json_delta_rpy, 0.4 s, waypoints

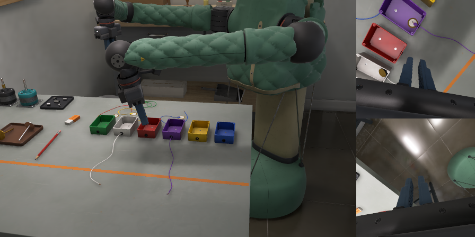R 703 -314 145, 0 1 -100, -98 -18 0, 12. L 891 226 87, -19 13 -97, 49 87 2, 13. Camera 1377 1035 569, -54 -71 -46, -78 62 -4

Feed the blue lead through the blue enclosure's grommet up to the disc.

{"right": {"position": {"x": 0.0, "y": 0.1, "z": 0.2}, "rotation": {"roll": -0.1, "pitch": 0.0, "yaw": 0.0}}, "left": {"position": {"x": -108.7, "y": -36.6, "z": -0.5}, "rotation": {"roll": -3.9, "pitch": -4.7, "yaw": 39.4}}}
